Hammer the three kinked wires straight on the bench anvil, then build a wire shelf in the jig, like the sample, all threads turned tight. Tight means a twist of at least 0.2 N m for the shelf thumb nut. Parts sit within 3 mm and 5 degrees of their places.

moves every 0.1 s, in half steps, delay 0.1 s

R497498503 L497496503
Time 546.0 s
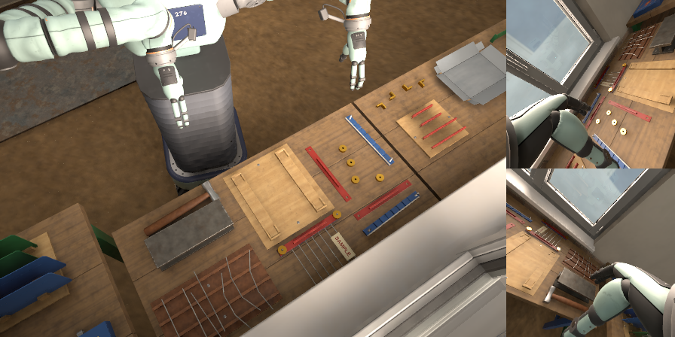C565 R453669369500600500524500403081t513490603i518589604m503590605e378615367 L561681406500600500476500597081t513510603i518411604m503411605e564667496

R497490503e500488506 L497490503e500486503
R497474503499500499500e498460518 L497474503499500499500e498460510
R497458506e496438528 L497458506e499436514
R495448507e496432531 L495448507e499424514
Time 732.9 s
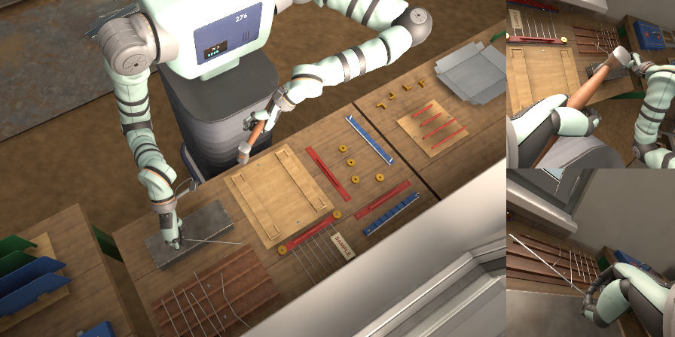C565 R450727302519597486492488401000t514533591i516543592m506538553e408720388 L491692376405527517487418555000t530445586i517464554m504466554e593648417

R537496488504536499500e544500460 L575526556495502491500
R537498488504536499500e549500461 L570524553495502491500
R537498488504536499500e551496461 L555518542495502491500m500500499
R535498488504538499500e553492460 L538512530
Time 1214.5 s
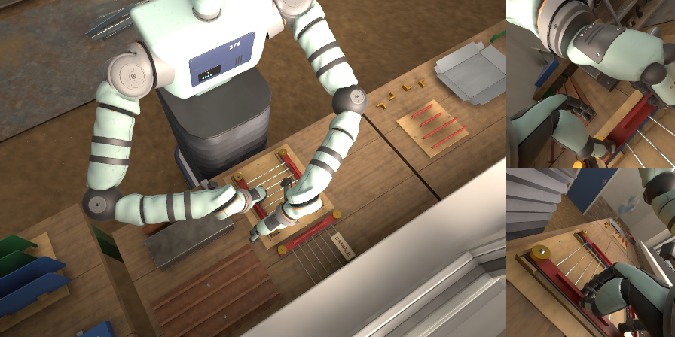C565 R498743335501600501585499552001t514531604i520544606m506545605e407690317 L506742311500600500587500549056t521495605i520426606m505427605e560683385

L493498477t492500500
L481496482t492497500
L475496490t493494500
L473496503t497492500
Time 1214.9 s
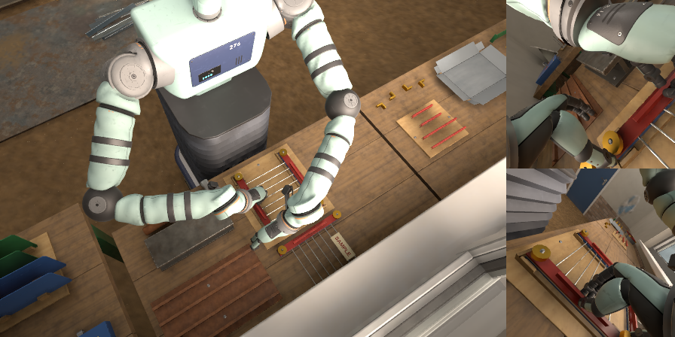C565 R498743335501600501585499552001t514531604i520544606m506544605e407690317 L505742306500600500587500549063t510502604i520426606m505427605e553683381

L474496516t501493500
L482496525t505494501e511494503
L492496529t508496501
Rt501519492i498491496m498492496 L504498531t511499502
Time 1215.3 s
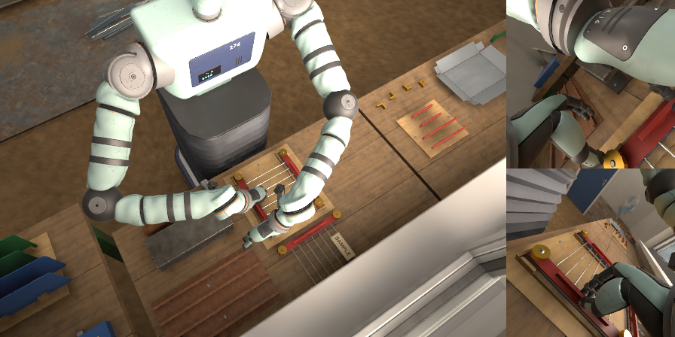C565 R498743335501600501585498552001t514531604i520544606m506545605e407690317 L501742308500600499587500549054t503493603i520426606m505427605e554683381

L517500528t511504501
L527500518t508507501
L531500504t504511500
Rm501493496 L529500493t500512500
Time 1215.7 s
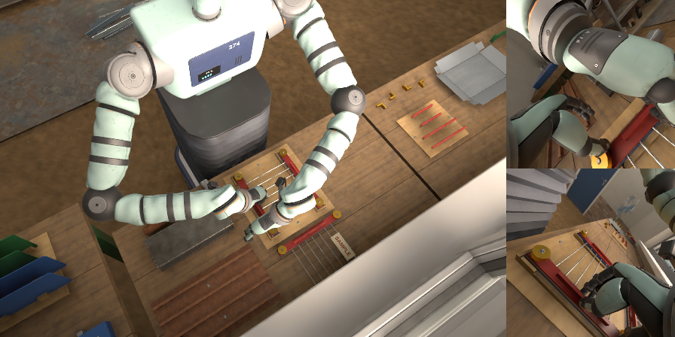C565 R498743336501600501585499552001t513531604i521544605m504545605e407690317 L504742313500600499587500549048t519487605i520426606m505427605e560682384

L522498483t496511500
L510498475t494508500
L497496476t493503500
L485496481t492498500
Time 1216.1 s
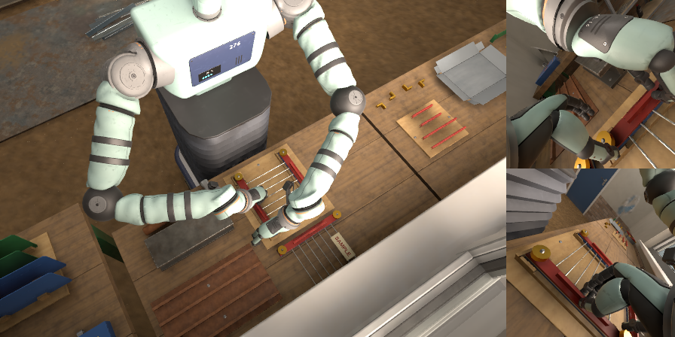C565 R498743335501600501585499552001t513531604i521544605m506545605e407690317 L507742308500600500587500549064t520503604i520426606m505427605e556683383

L478496488t492494500
L472496499t494491500
L471496513t498490500
L478496523t503491500
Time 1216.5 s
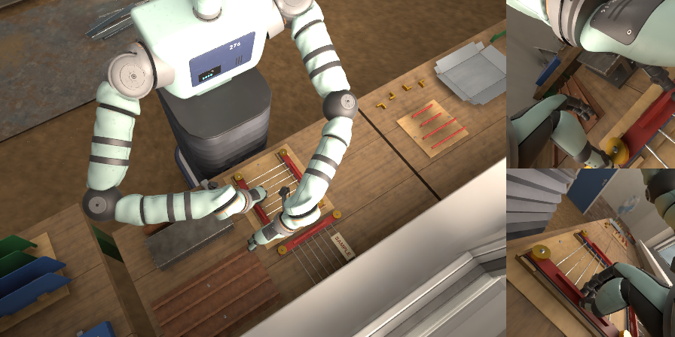C565 R498743335501600501585499552001t514531604i521544605m506544605e407690317 L503742306500600500587500549062t508501604i520426606m505427605e553683381

L489496529t507493501
L501498531t510497501
L516500529t511501501
L524500521t509506501
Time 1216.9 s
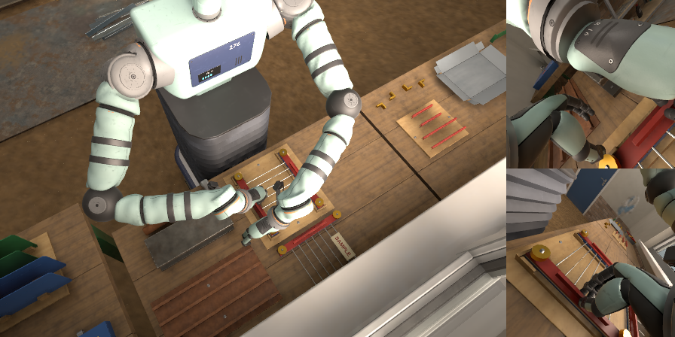C565 R498743335501600501585498552001t514531604i521544605m506545605e407690317 L501742311500600499587500549047t509486603i520426606m505427605e558683383

L526500511t506510501
L518500505t501512501
Lt497512500
L504498502t496510500
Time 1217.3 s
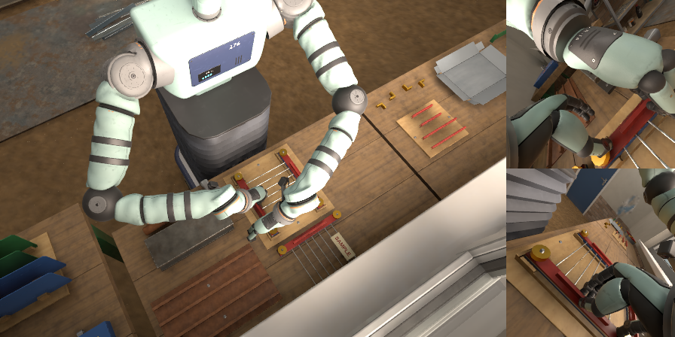C565 R498743335501600501585499552001t514531604i521544605m506545605e407690317 L504742313500600499587500549052t519491605i520426606m505427605e560683385

Lt495507499
Lt494504499
Lt495501500
Lt496499500
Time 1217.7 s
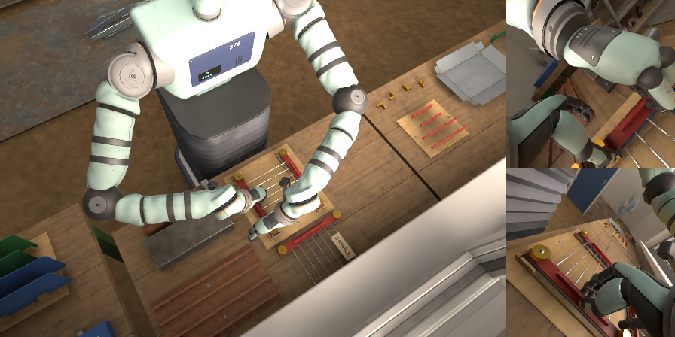C565 R498743335501600501585499552001t514531604i521544605m506545605e407690317 L505742313500600499587500549061t514500604i520426606m505427605e560683385

Lt496498500
Lt497497500
Lt497496500
Lt498495500
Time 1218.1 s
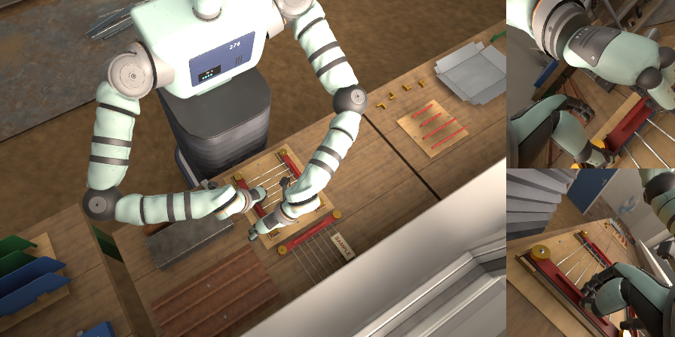C565 R498743335501600501585499552001t514531604i521544605m506545605e407690317 L505742313500600499587500549061t512500604i520426606m505427605e560683385

Lt498494500
Lt498494501
Lt498494501
Lt498493500
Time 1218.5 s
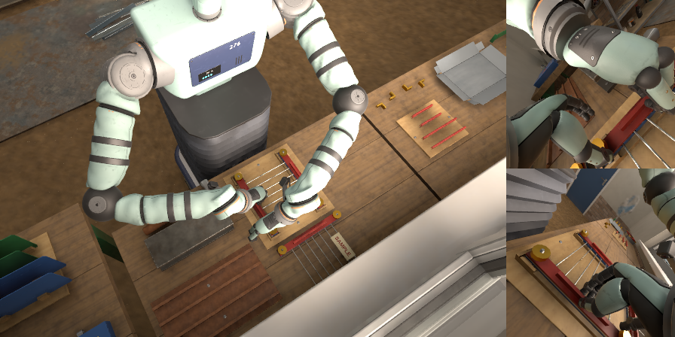C565 R498743335501600501585499552001t514531604i521544605m506545605e407690317 L505742313500600499587500549059t513498604i520426606m505427605e560683385

Lt498493500
L501498501t498493500
L509498495t498493500
L513496485t498493500
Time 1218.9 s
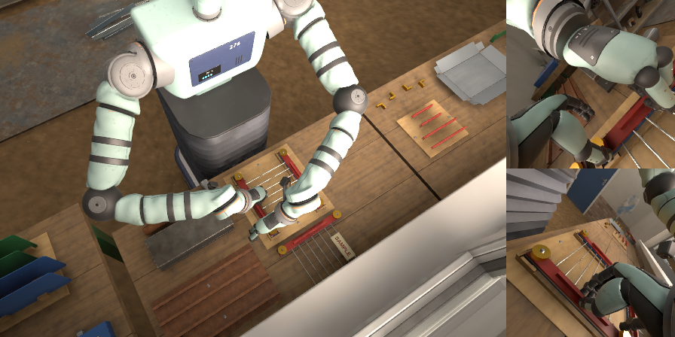C565 R498743335501600501585499552001t514531604i521544605m506545605e407690317 L506742312500600500587500549057t514496605i520426606m505427605e560683385

L510496478t496493500
L501498475
L490498477t496492500
L480496483t499492500
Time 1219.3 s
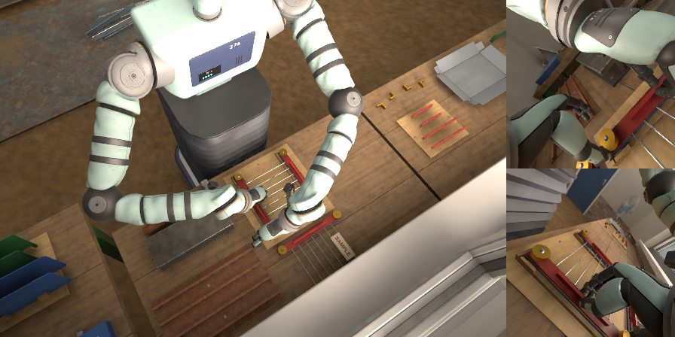C565 R498743335501600501585499552001t514531604i521544605m506545605e407690317 L507742307500600500587500549056t509495604i520426606m505427605e556683382

L473494494
L474496504t502497500
L478498515t503500500
L486498521t503504500e508494500
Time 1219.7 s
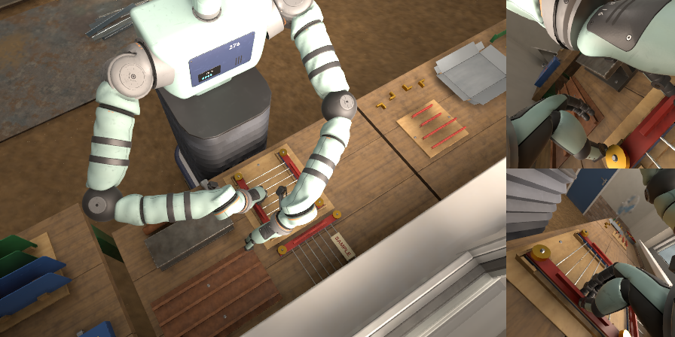C565 R498743335501600501585499552001t514531604i521544605m506545605e407690317 L502742307500600500587500549050t510489604i520426606m505427605e553683381

L494496527t503506500
L504496529t503507500
L517498525t502508500
L526500517t502510500
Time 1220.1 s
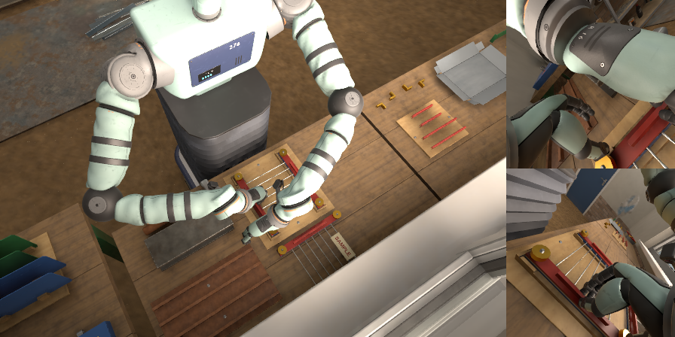C565 R498743335501600501585498552001t514531604i521544605m506545605e407690317 L501742311500600499587500549049t513488604i520426606m505427605e557682382

L529500506t499511500
L530498494t496510499
L522496483t494508499
L513496475t494504499
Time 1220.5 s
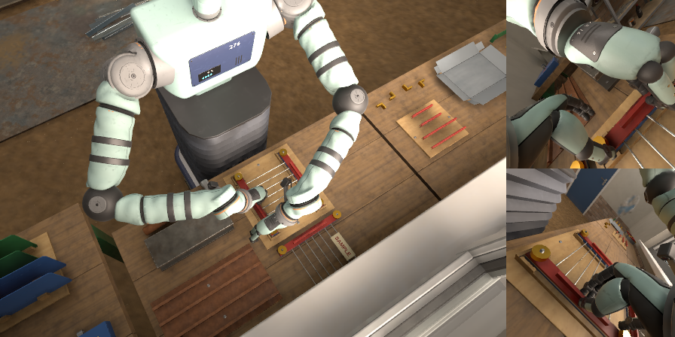C565 R498743335501600501585499552001t513531604i521544605m506545605e407690317 L506742312500600499587500549060t517499604i520426606m505427605e560682385

L500498476t496500500
L490498480t497497500
Rt503519492 L481496488t500495501
L473496497t502494501
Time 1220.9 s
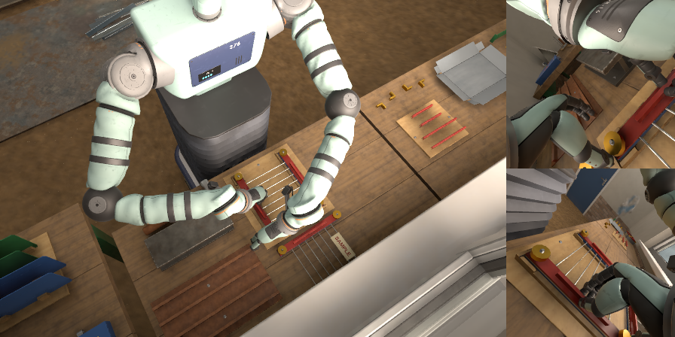C565 R498743335501600501585499552001t514531604i521544605m506545605e407690317 L506742306500600500587500549061t510500604i520426606m505427605e555683382

L474496507t503494501
L478496517t505493501
L486498526t507494501
L496498531t510497500
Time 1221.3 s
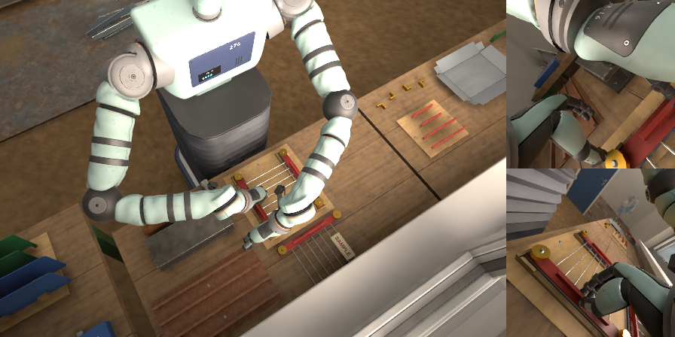C565 R498743335501600501585498552001t514531604i521544605m506545605e407690317 L501742307500600499587500549053t507492604i520426606m505427605e553683381

L508498530t509502500
L517500528t507505500
L516500523t503507500
L510498520501498499500t500508500
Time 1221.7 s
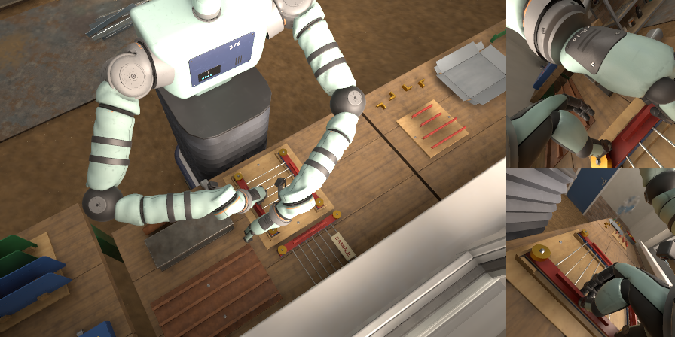C565 R498743335501600501585499552001t514531604i521544605m506545605e407690317 L502742313500600499587500549051t517490605i520426606m505427605e559683384

L508496512500486500500t497504500
L510496502500476500500t496501500e517486504
L513496499500470500500e513484502
L514498498500468500500t498500500e511486503
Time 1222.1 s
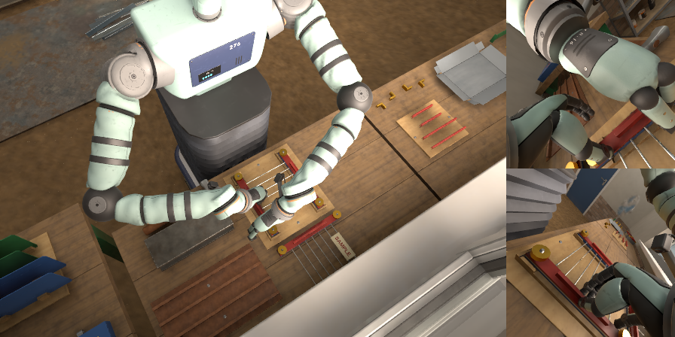C565 R498743335501600501585499552001t514531604i521544605m506545605e407690317 L504742314501600500580500560056t514495604i520426606m505427605e563681385

Ri496490495 L513498499500470500500
L513498499500470500500
L516496499499470501500
L517496501499470501500
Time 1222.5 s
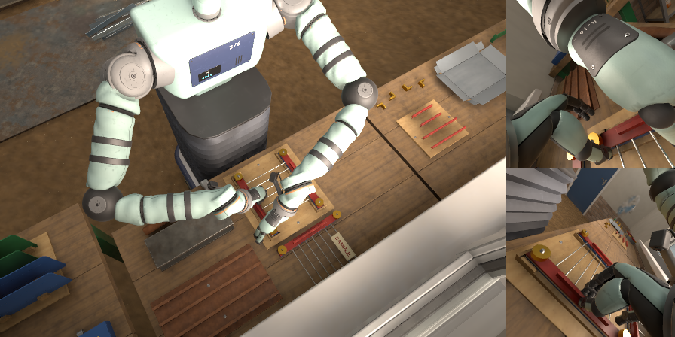C565 R498743335501600501585499552001t514531604i519545605m506545605e407690317 L508742313500600499561500579056t513495604i520426606m505427605e566678387

L518498502500470500500
L517498504500470500500
L510496505500482500500
hold
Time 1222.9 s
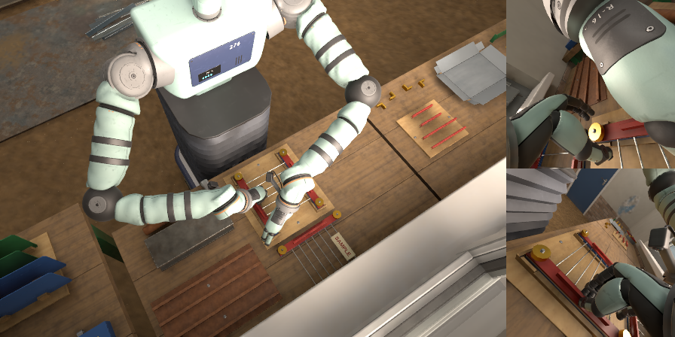C565 R498743336501600501585499552001t514531604i519545605m506545605e407690317 L511742314500600499545501589056t513495604i520426606m505427605e568678388

Rt502518492i499489495
L500498500500500500500
hold
Ri497491496
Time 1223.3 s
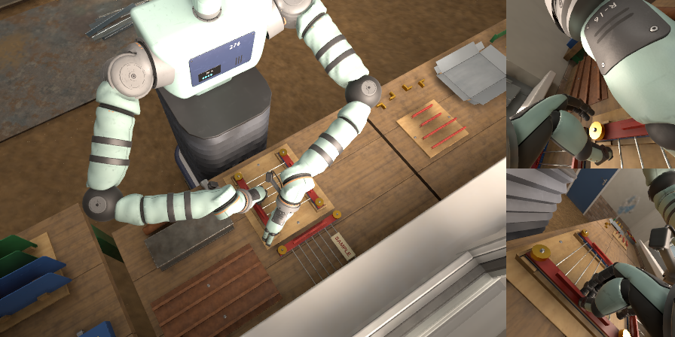C565 R498743335501600501585499552001t514531604i521544605m506545605e407690317 L511742313500600499545500589056t513495604i520426606m505427605e568678388

hold
hold
hold
hold
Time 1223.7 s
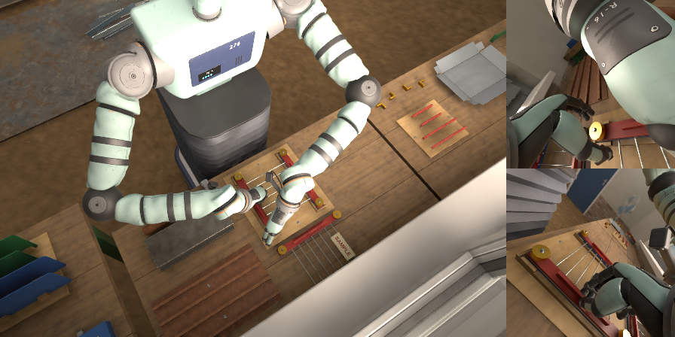C565 R498743335501600501585499552001t514531604i520544605m506545605e407690317 L511742313500600499545500589056t513495604i520426606m505427605e568678388

Lt500497500i500501500m500503500
Lt500495500i500503500m500505500
Lt500495500m500505500
Lt500495500i500503500m500505500
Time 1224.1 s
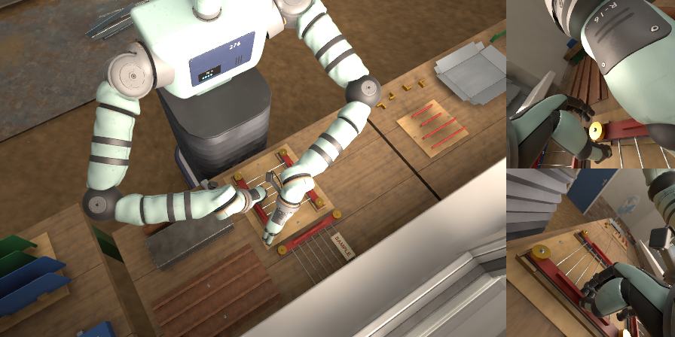C565 R498743335501600501585499552001t514531604i520544605m506545605e407690317 L511742313500600499545500589050t513492604i520428606m505430605e568678388

Lt500495500i500504500m500505500
Lm500505500
Lt499496500i500504500m500505500
Lt499496500i500505500m500505500
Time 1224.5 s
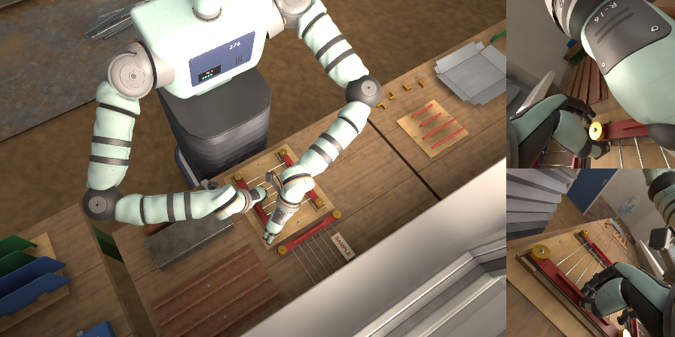C565 R498743335501600501585499552001t514531604i520544605m506545605e407690317 L511742313500600499545500589040t513487604i520432606m505436605e568678388

Lt500496500i500505500m500505500
Lt500496500i500506500m500505500
Lt500496500i500506500m500505500
Lt500496500i500507500m500505500
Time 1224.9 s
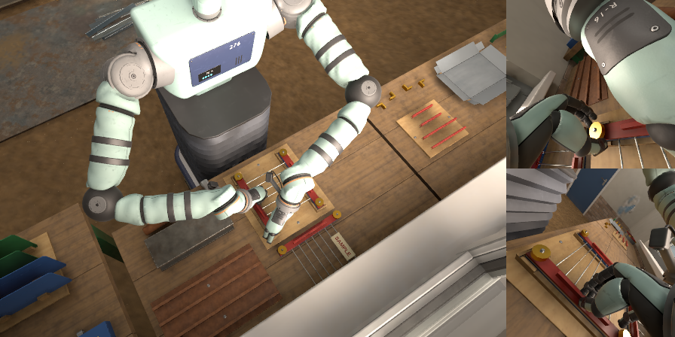C565 R498743335501600501585499552001t514531604i520544605m506545605e407690317 L511742313500600499545500589029t513483605i520439606m505442605e568678388

Lt500496500i500507500m500505500
Lt500495500i500507500m500505500
Lt500501500i500507500m500503500
Li500507500m500500499
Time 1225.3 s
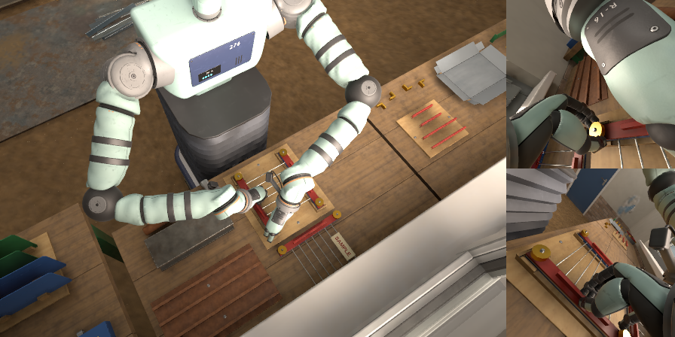C565 R498743335501600501585499552001t514531604i520544605m506545605e407690317 L511742313500600499545500589020t513480605i520447606m505447606e568678388

Lt500491498i500504498m500504498
Lt502477493i498509496m499510496
Lt503467487i497514493m499515493
Lt502473490i498512495m499512494
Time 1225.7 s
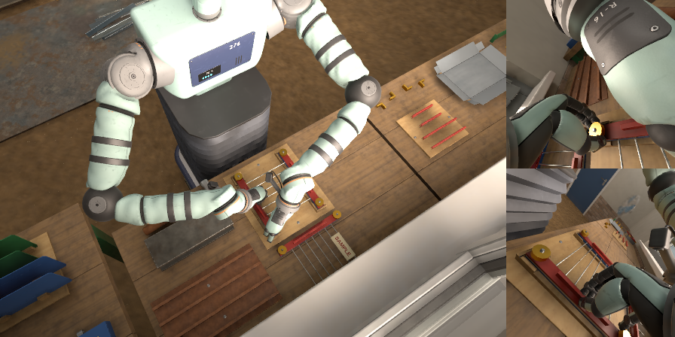C565 R498743335501600501585499552001t514531604i520544605m506545605e407690317 L511742313500600499545500589017t513478604i520449605m505448605e568678388

L500496503500502500500t502476492i498511496m500511495
L501496504500516500500
Rt501518493m499492496 L503496506500530500500t502476491
L501496504500544500500t502474490i498513495m499513494
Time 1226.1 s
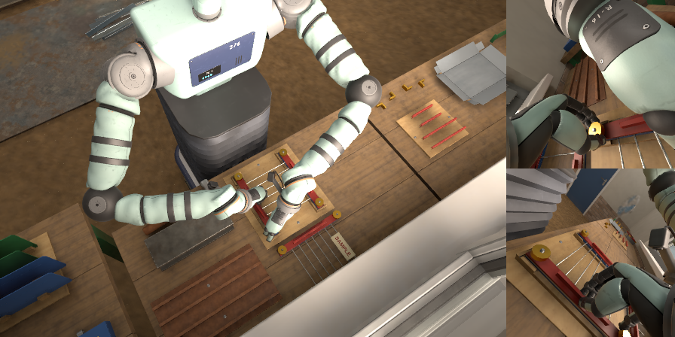C565 R498743335501600501585499552001t514531604i520544605m506545605e407690317 L511742314500600499555500583017t513477604i520448606m506447605e568677388

L501496504500552500500t502472489i498515494m499515493
L501496504500556500500t503469487i497517493m499517492
L501496504500556500500
L501496504500556500500t503469486
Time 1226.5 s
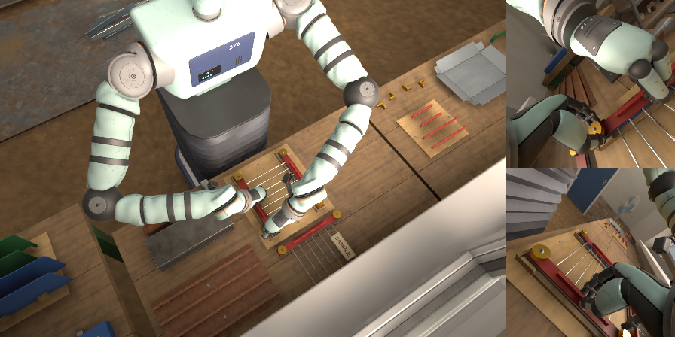C565 R498743335501600501585499552001t514531604i520544605m506545605e407690317 L511742314501600500581500559016t513477604i521449606m508447605e567678387

L501496504500558500500
L501496504500558500500
L500496503501556499500
L500496503501556499500
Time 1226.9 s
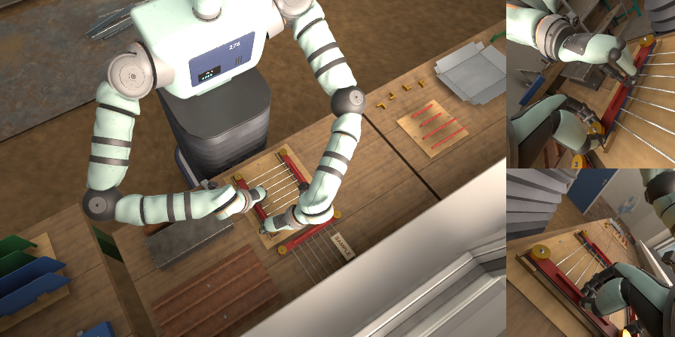C565 R498743335501600501585499552001t514531604i520544605m506545605e407690317 L511742314500600500598500519016t513477604i521449606m509447605e559683384

L501496504500552500500
L501496504500532500500
hold
hold
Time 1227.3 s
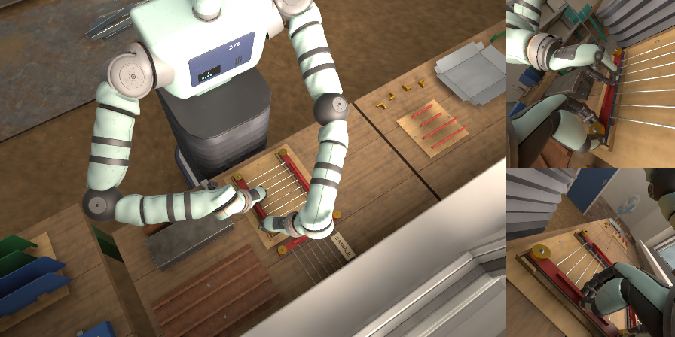C565 R498743335501600501585499552001t514531604i520544605m506545605e407690317 L511742314500600500599500488016t514477604i521449606m509447605e547682378

L501496504499500499500
Lt504469486m496518491
hold
hold
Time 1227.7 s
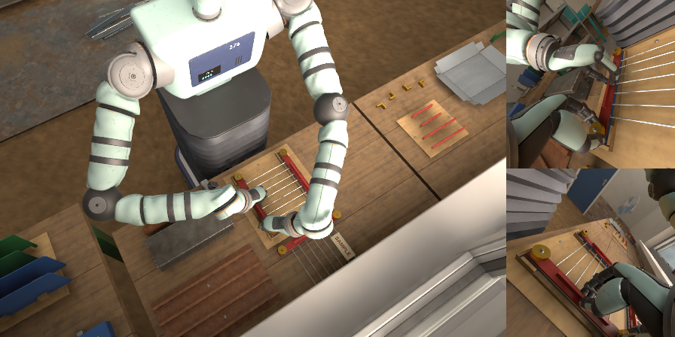C565 R498743335501600501585499552001t514531604i520544605m506545605e407690317 L511742314500600500599500488016t514477604i521449605m510447605e547682378

hold
hold
hold
Lt503476491i497512495m496515493
Lt501491498i499504499m498505498
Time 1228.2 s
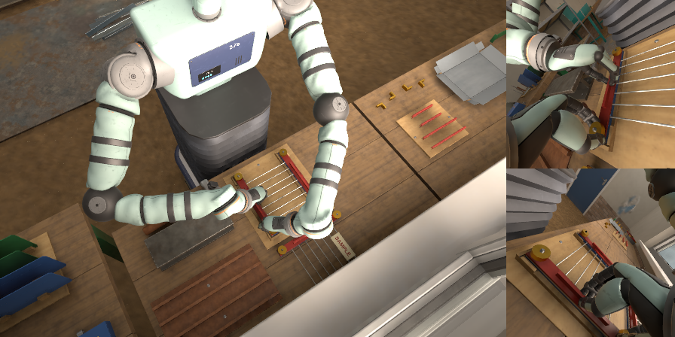C565 R498743335501600501585499552001t514531604i520544605m506545605e407690317 L511742314500600500599500488016t514477604i521449606m509447605e547682378

Lt500501500i500499500m501500500
Lt500501500i500499500m501499500
Lt500501500i500499500m501498500
Lt500502500i500498500
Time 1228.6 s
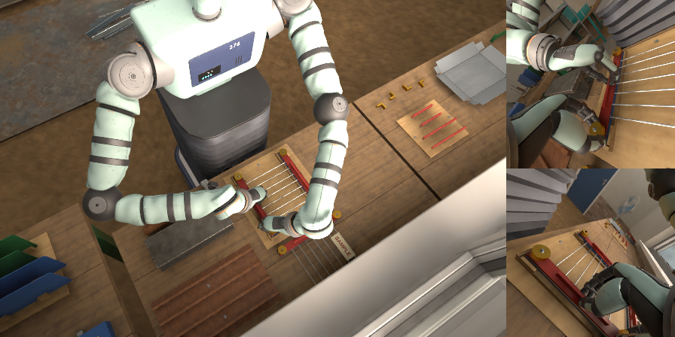C565 R498743335501600501585499552001t514531604i520544605m506545605e407690317 L511742314500600500599500488021t514479605i521446606m509445606e547682378

Ri498492497m498491496 Lt500505499i500494499m500495499
Lt500507500i500489499m499491499
Lt500504500i499492500m498493500
Lt499501500i499496500m497497500
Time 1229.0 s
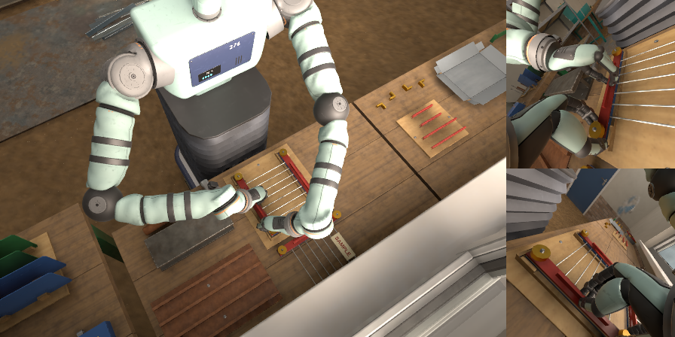C565 R498743335501600501585499552001t514531604i521544605m505545605e407690317 L511742314500600500599500488035t513485604i521437605m508437605e547682378

L500496503500492500500i499500500
L501496501500454500500
L503498503500414500500e591500544
L503498506500398500500
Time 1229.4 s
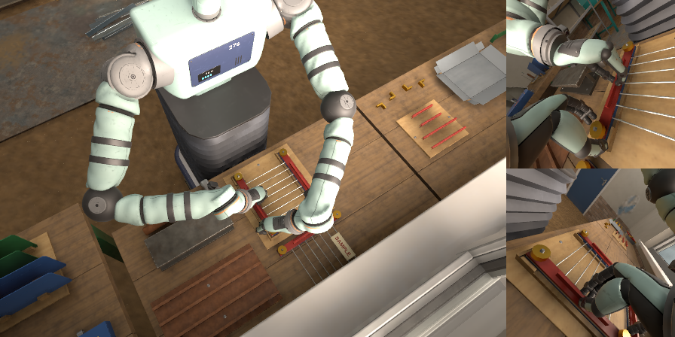C565 R498743335501600501585498552001t514531604i521544605m505545605e407690317 L511742314501600500599499513035t513485604i520437605m506437605e552683380

L501496504499396501500
L498496504499402501500
L497498506500412503500e519488509
L497496503498434504500e508528515
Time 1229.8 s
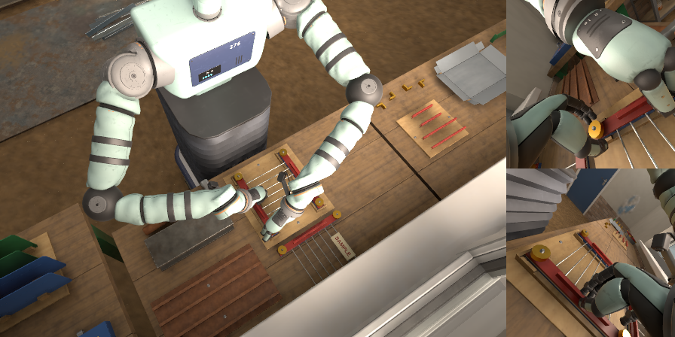C565 R498743335501600501585499552001t513531604i521544605m505545605e407690317 L511743314501600501557499582035t513485604i520437605m506437605e568675387

L501494499497468503500
hold
L501498501
hold
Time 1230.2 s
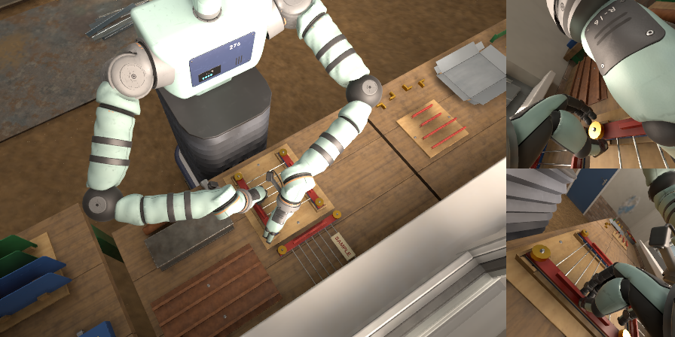C565 R498743335501600501585499552001t513531604i521544605m505545605e407690317 L511742314500600500545500589035t513485604i520437605m506437605e569678389

hold
hold
Lt500495500i500505500m500505500
hold
Li500505500m500505500
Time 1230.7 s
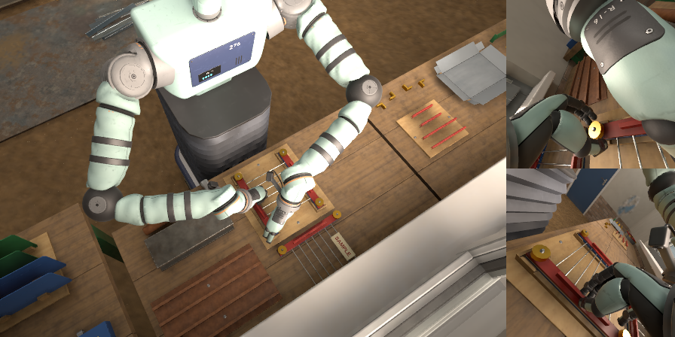C565 R498743335501600501585499552001t513531604i521544605m505545605e407690317 L511742314500600500545500589028t513481604i520441605m506440605e569678389

Lt500496500i500505500m500505500
Li500505500m500505500
Lt500496500i500505500m500505500
Lt500501500i500501500m499501500
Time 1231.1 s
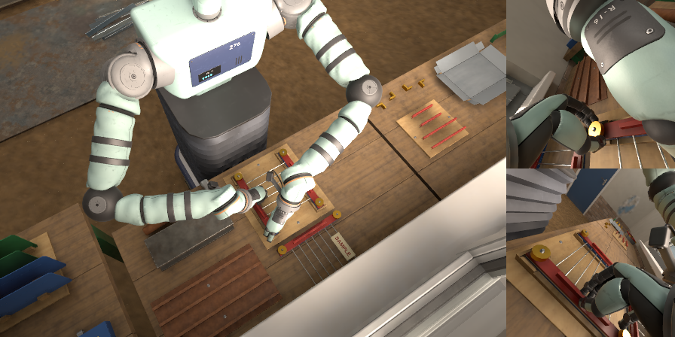C565 R498743335501600501585499552001t513531604i521544605m505545605e407690317 L511742314500600500545500589022t513479604i520445605m506444606e568678389

Lt501488497i499505498m499506497
Lt502476492i498511496m499511495
Lt504468486i498516494m499515493
L500496503500508500500
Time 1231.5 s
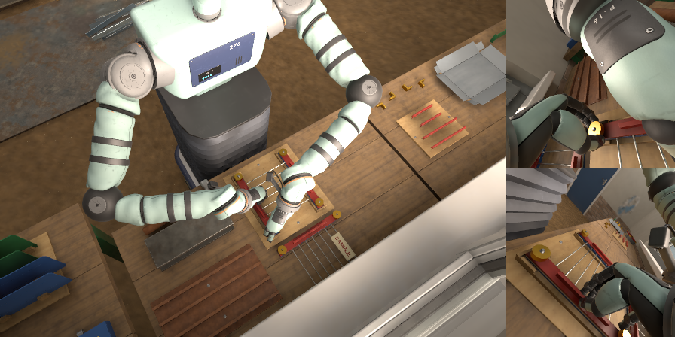C565 R498743335501600501585499552001t513531604i521544605m505545605e407690317 L511742314500600500545500589018t512476604i520446605m505446605e568678389

L500496503500522500500i498517494m500515493
L499496501500536500500m500515493
L499496501500548500500
L498496504500556500500
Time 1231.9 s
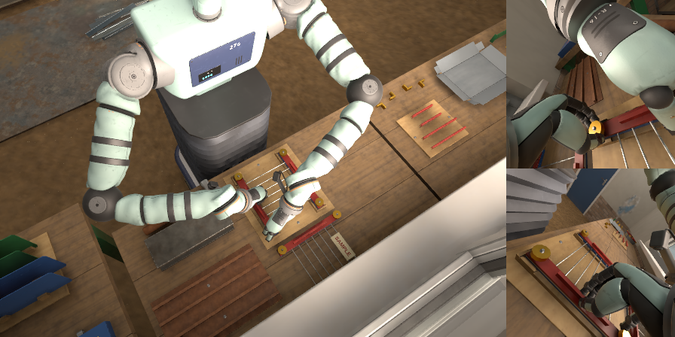C565 R498743335501600501585499552001t513531604i521544605m505545605e407690317 L511742314500600500566500575016t514476604i521446605m505447605e568677388

L500496503499558499500
L499496501499558499500t501473488i496515494m501513494
L497496503500556500500t499478492i496513496m501511496
L498496504500556500500t498479492i497512495m501510496
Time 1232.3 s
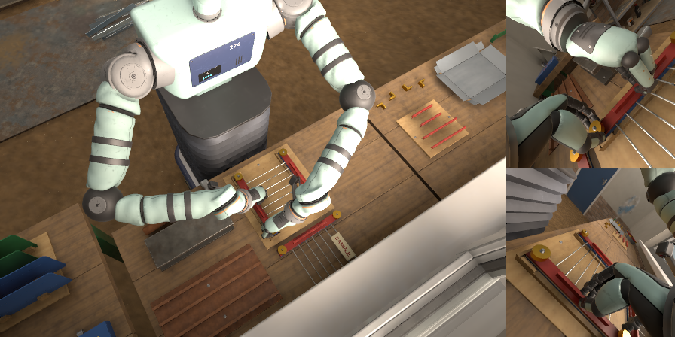C565 R498743335501600501585499552001t514531604i521544605m505545605e407690317 L511742314500600500592500540016t516476604i520446605m505447605e562682386

L498496504500558500500t498476490i497514495m500511495
L500498503500558500500t499473488i497516494m500513494
L498496504499556499500t499470486i497517493m500514493
L498496504499544499500
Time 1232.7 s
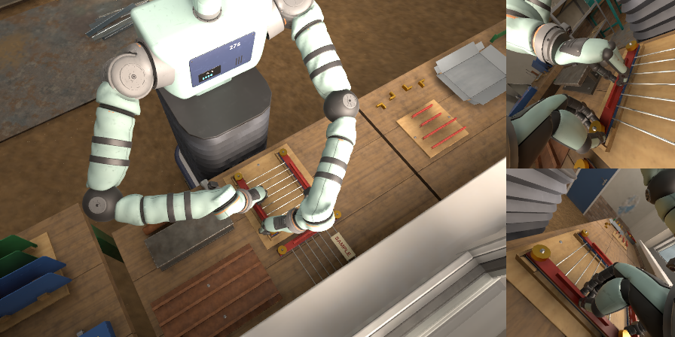C565 R498743335501600501585499552001t514531604i521544605m505545605e407690317 L511742314500600500600500503016t516475604i520446605m505447605e554683381

Lt498470486
Lt497470486m500513494
hold
hold
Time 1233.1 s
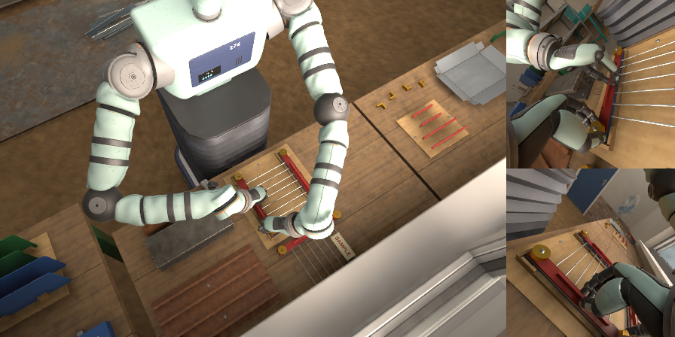C565 R498743335501600501585499552001t514531604i521544605m505545605e407690317 L511742314500600500599500489016t517476604i520447605m505448605e547682378

L500496506
Lt495470486
hold
hold
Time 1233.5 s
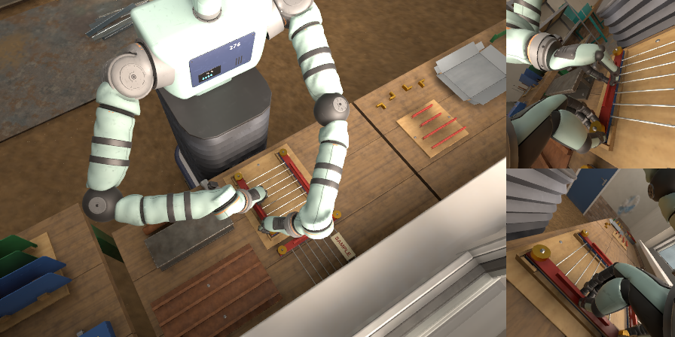C565 R498743335501600501585499552001t514531604i521544605m505545605e407690317 L511742314500600500599500489016t516476604i520447605m505448605e547682378

hold
Rt500518493
hold
hold
